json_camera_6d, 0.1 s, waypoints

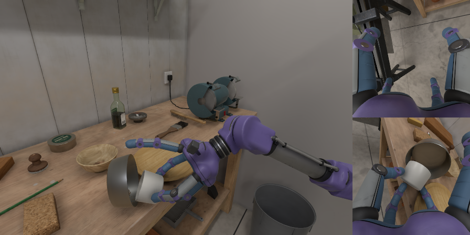R -49 186 472, -83 55 5, -9 -23 97, 67, tips 0 -37 179, 140 0 161, -1 50 181, -32 0 179. L 55 161 -204, -44 86 27, 2 -29 96, 195, tips 0 110 179, 110 0 179, 0 -110 179, -110 0 179. Camera 402, 1 -92 -38
{"right": {"position": [-0.049, 0.186, 0.472], "rotation": [-0.548, -0.801, -0.242, -0.093, -0.230, 0.969], "gripper": 0.067, "thumb": [0.000, -0.037, 0.179], "index": [0.140, 0.000, 0.161], "middle": [-0.001, 0.050, 0.181], "ring": [-0.032, 0.000, 0.179]}, "left": {"position": [0.055, 0.161, -0.204], "rotation": [-0.899, -0.425, -0.108, 0.023, -0.291, 0.956], "gripper": 0.195, "thumb": [0.000, 0.110, 0.179], "index": [0.110, 0.000, 0.179], "middle": [0.000, -0.110, 0.179], "ring": [-0.110, 0.000, 0.179]}}

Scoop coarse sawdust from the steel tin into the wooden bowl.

{"right": {"position": [-0.046, 0.188, 0.473], "rotation": [-0.614, -0.755, -0.231, -0.084, -0.228, 0.970], "gripper": 0.053, "thumb": [0.000, -0.024, 0.174], "index": [0.139, 0.000, 0.161], "middle": [-0.001, 0.030, 0.175], "ring": [-0.032, 0.000, 0.178]}, "left": {"position": [0.055, 0.161, -0.204], "rotation": [-0.899, -0.425, -0.108, 0.023, -0.292, 0.956], "gripper": 0.195, "thumb": [0.000, 0.110, 0.179], "index": [0.110, 0.000, 0.179], "middle": [0.000, -0.110, 0.179], "ring": [-0.110, 0.000, 0.179]}}
